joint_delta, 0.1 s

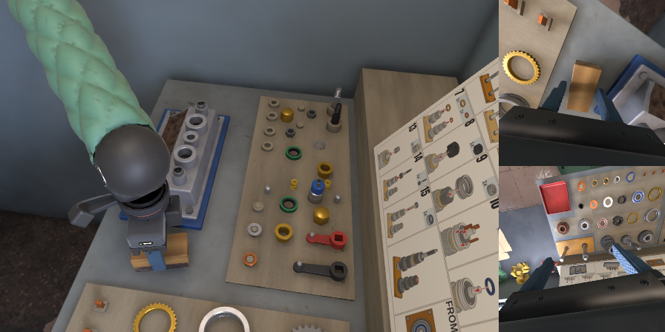R joints 108 42 -88 118 -72 97 -103, 633 -105 400, 0 0 -100, 0 100 0, 110. L joints 96 77 -118 127 78 -72 62, 557 416 36, 0 0 -100, -18 98 0, 56. Torso joints 667. Base. Camera 710 112 601, -2 65 -76, 100 6 2

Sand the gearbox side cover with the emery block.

R501500501500501500500500 L491496493495490514503500 B500500500
